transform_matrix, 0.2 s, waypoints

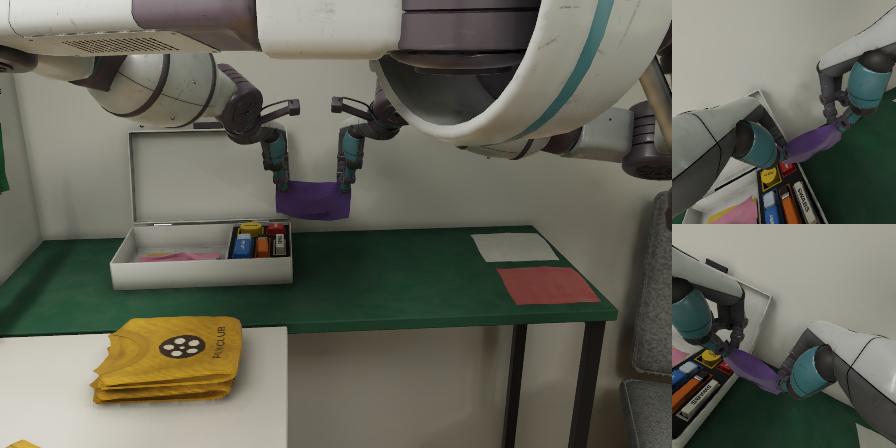R 737 -46 161, 22 14 -97, 94 -29 17, 0, tips 22 48 153, 25 68 156, 9 55 85. L 775 69 160, 6 -25 -97, -88 45 -17, 0, tips 22 -60 151, 23 -80 154, 9 -56 79. Base. Camera -345 500 519, 84 -41 -35, -44 -90 -1
right matrix: 0.259 0.941 0.216 0.737 0.945 -0.293 0.144 -0.046 0.199 0.167 -0.966 0.161; gripper: 0.000; thumb: 0.022 0.048 0.153; index: 0.025 0.068 0.156; middle: 0.009 0.055 0.085
left matrix: -0.477 -0.877 0.059 0.775 -0.858 0.450 -0.249 0.069 0.192 -0.169 -0.967 0.160; gripper: 0.000; thumb: 0.022 -0.060 0.151; index: 0.023 -0.080 0.154; middle: 0.009 -0.056 0.079
base: 0.000 0.000 0.000

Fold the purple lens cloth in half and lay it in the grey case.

right matrix: 0.247 0.939 0.239 0.752 0.951 -0.282 0.127 -0.010 0.186 0.196 -0.963 0.165; thumb: 0.022 0.054 0.151; index: 0.026 0.059 0.153
left matrix: -0.487 -0.869 0.085 0.791 -0.853 0.453 -0.260 0.104 0.187 -0.199 -0.962 0.166; thumb: 0.022 -0.062 0.151; index: 0.023 -0.077 0.153; middle: 0.009 -0.055 0.079
